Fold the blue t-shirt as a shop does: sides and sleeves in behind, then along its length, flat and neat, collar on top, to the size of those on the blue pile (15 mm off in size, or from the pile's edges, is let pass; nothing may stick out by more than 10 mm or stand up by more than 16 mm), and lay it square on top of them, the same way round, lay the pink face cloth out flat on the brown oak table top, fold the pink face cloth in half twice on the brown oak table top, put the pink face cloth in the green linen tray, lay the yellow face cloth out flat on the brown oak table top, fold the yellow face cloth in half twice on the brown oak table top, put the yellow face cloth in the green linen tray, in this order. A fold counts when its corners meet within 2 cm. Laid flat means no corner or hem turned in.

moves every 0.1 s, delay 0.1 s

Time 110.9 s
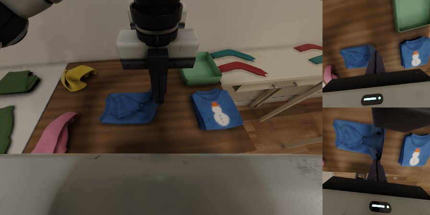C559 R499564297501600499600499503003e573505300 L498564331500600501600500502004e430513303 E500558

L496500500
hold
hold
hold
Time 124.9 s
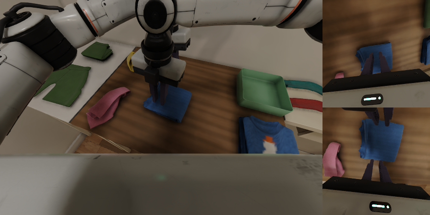C559 R500585308500600500590500456040e575514303 L515585339513599489589483457031e445528306 E500558

R506520496 L508520499508500509522e518496499
R505520496 L508519499507500508500e516501498
R504517498 L505516500504500505500
R502513500 L501513500
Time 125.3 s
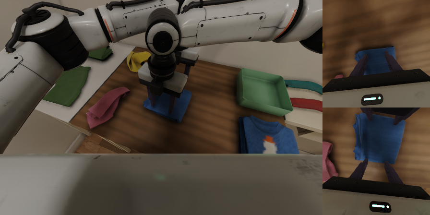C559 R502592307500600500590500456064e577517303 L518592339501600499590498456064e450528305 E500558

R500512500 L500512500
R500511500 L499512500
R500511500 L500511501
R500511500 L500511500
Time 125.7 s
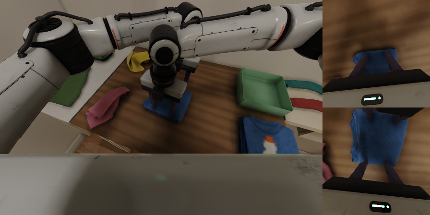C559 R503598306500600500590500456064e577521304 L518598339500600500590500456064e451531305 E500558

R500507500 L500507500
hold
L500500500
hold
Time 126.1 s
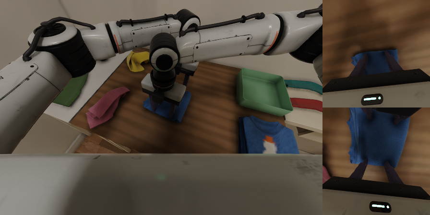C559 R503601306500600500590500456064e577522304 L519601339500600500590500456064e451532305 E500558

hold
R500503500 L500503500
R500506500 L500505500
R500507500 L500506500
R500507500 L500505500
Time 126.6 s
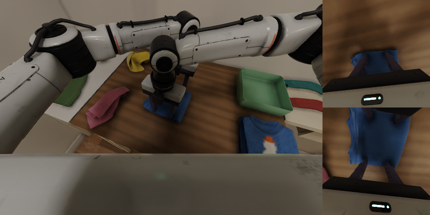C559 R503602306500600500590500456064e577522304 L519602339500600500590500456064e451533305 E500558

R500507500 L499506500
R500507500 L499507500
R500508500 L499507501
L499507500
L499507500
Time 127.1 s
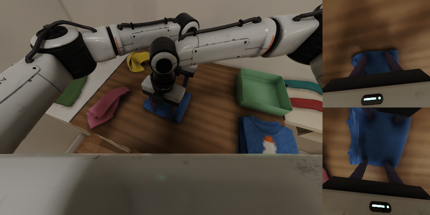C558 R503603307500600501590500456064e576523304 L519603339500600500590500456064e451533306 E500558

hold
hold
R500497500499500500492 L499497500500500501493
R500487500499500500490 L499487500500500501490
R500480500 L500479500500500500500
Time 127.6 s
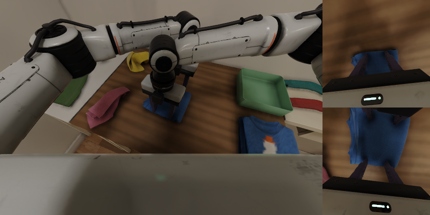C559 R503601306501600500590499456064e576522304 L519601339500600500590500456064e451533305 E500558

R500476500 L500475500500500500490
R500475500 L500475500500500500496
R500476500500500500491 L500476500500500500491
R500476500 L500476500
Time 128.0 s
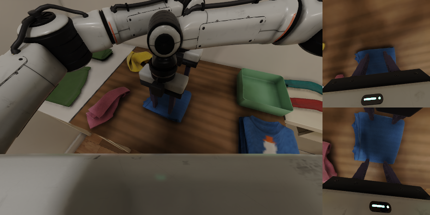C559 R503590306500600500590500456046e577518303 L518590339500600500590500456054e451528305 E500558

R500478500 L501478500e501486498
R500487500 L500487500
R500496500
hold
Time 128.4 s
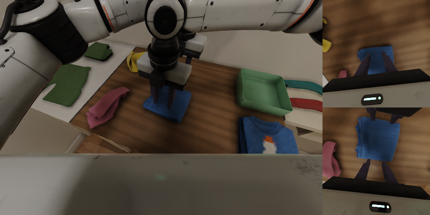C559 R503583306500600500590500456045e578514302 L518583339500600500590500456045e452523305 E500558

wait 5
R500501500
hold
hold
hold
